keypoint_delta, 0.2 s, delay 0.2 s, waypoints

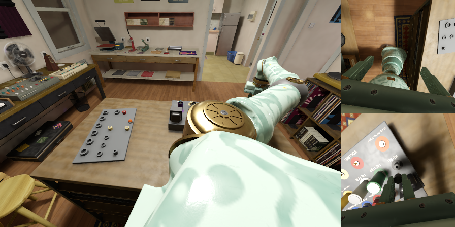R 448 401 585, 0 100 0, 89 0 -45, 18. L -346 172 22, 0 100 0, 31 0 95, 110. Base. Head -72 39. Camera 548, 0 63 78, 100 0 0

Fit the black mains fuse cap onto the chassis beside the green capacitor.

R500501500516501491484501507 L500500500500500499500499499 B500500500
